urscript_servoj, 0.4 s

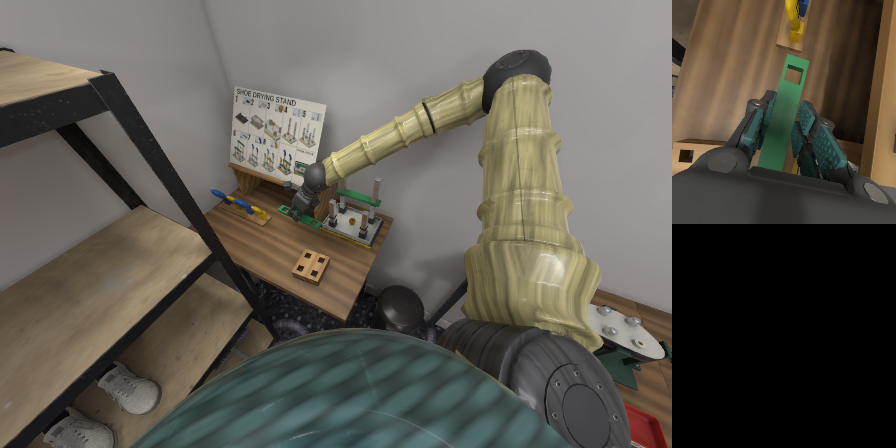R joints 116 44 43 117 71 34 47, 736 -149 146, 39 27 -88, 57 -82 0, 31. Torso joints 707. Base. Head -25 48. Camera 122 -33 754, 61 -28 -74, -41 -91 0
servoj([2.0284, 0.7603, 0.7570, 2.0447, 1.2429, 0.5990, 0.8180])
rq_move(185)
set_torso([0.707])
set_base([0.000, 0.000, 0.0000])
set_head([-0.4278, 0.8394])

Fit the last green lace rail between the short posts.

servoj([2.2108, 0.9247, 0.6860, 2.1346, 1.4365, 0.6454, 0.5574])
rq_move(209)
set_base([0.000, 0.000, -0.0002])
set_head([-0.4264, 0.8390])
